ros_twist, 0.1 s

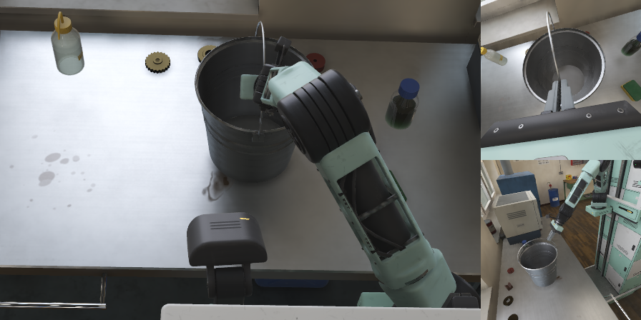R 779 120 360, 64 4 -76, 1 -100 -4, 4. Camera -279 238 1635, 57 -4 -82, -1 -100 5

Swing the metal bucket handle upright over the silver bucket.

twist: {linear: {x: 0.000, y: 0.000, z: 0.000}, angular: {x: 0.00, y: 0.00, z: 0.00}}
gripper: {position: 0.006}
